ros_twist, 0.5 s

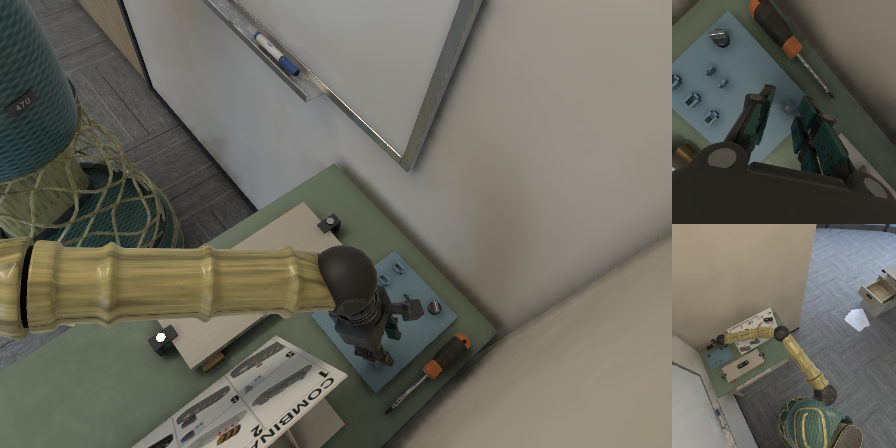R 1005 -36 865, 38 9 -92, 18 -98 -3, 33. Base. Camera 971 -269 1595, -17 46 -87, 87 49 10

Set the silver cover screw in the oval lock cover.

twist: {linear: {x: 0.044, y: -0.015, z: -0.037}, angular: {x: -0.02, y: 0.03, z: -0.16}}
gripper: {position: 0.033}
cmd_vel: {linear: {x: 0.000, y: 0.000}, angular: {z: 0.000}}
